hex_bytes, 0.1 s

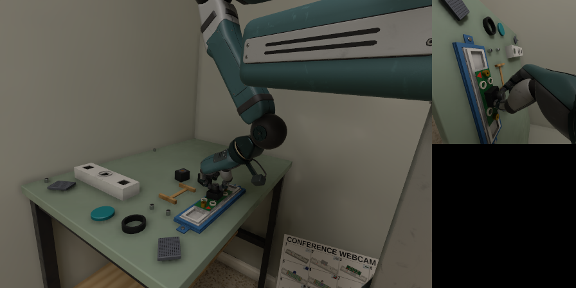R 20 275 559, 8 87 48, -99 -1 17, 10, tips 15 29 124, 16 64 125, 7 44 72. Base. Camera 1133, 2 26 96, 100 -8 0

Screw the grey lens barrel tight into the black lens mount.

7FC7FD7F887D9A6A16FFF8008008008008008008008037DC800800800
